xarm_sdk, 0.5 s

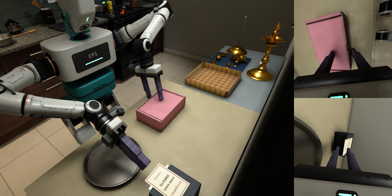R 665 -191 87, 90 6 -42, 42 3 91, 28. L 440 121 69, 25 1 -97, -97 -8 -25, 66. Camera 923 -416 613, -56 56 -60, 73 68 -5
right.set_servo_cartesian([665.2, -191.4, 86.8, 114.9, 0.1, 94.0])
right.set_gripper_position(186)
left.set_servo_cartesian([439.9, 121.3, 69.0, -165.6, -0.3, -85.4])
left.set_gripper_position(439)

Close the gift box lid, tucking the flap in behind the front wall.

right.set_servo_cartesian([686.4, -190.4, 83.9, 115.0, 0.1, 93.9])
left.set_servo_cartesian([443.2, 126.6, 105.1, -166.5, -0.3, -85.4])
left.set_gripper_position(173)
